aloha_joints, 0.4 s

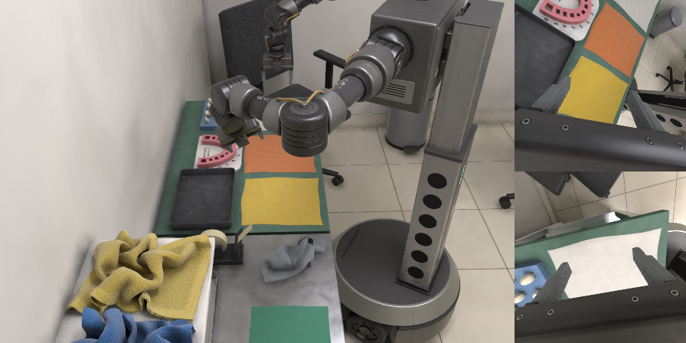R joints 90 9 -119 67 -63 11 31, 606 -149 90, 0 0 -100, -87 -50 0, 96. L joints 12 92 -15 114 -63 28 77, 382 446 248, 14 -56 -81, -71 -63 31, 88. Torso joints 763. Base. Camera -290 1433 1096, 42 -65 -63, -86 -51 -5
[0.215, 1.606, -0.256, 1.989, -1.104, 0.489, 1.336, 0.80, 1.571, 0.162, -2.080, 1.168, -1.100, 0.193, 0.533, 0.87, 0.763, 0.000, 0.000, 0.000]

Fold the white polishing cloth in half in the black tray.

[0.420, 1.327, -0.396, 1.916, -1.254, 0.402, 1.013, 0.76, 1.574, 0.163, -2.078, 1.170, -1.101, 0.194, 0.534, 0.85, 0.761, 0.000, 0.000, 0.000]
